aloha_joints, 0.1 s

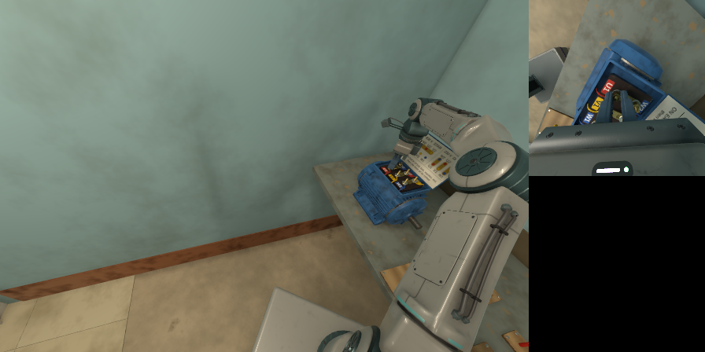R joints 20 52 33 60 -26 74 -64, 712 -52 210, 0 0 -100, 96 -29 0, 12. Torso joints 544. Base. Camera -3 181 748, 64 26 -73, 38 -92 0
[0.349, 0.910, 0.571, 1.050, -0.461, 1.294, -1.119, 0.11, 0.544, 0.000, 0.000, 0.000]

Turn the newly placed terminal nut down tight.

[0.300, 0.891, 0.464, 1.049, -0.375, 1.275, -0.603, 0.00, 0.545, 0.000, 0.000, 0.000]
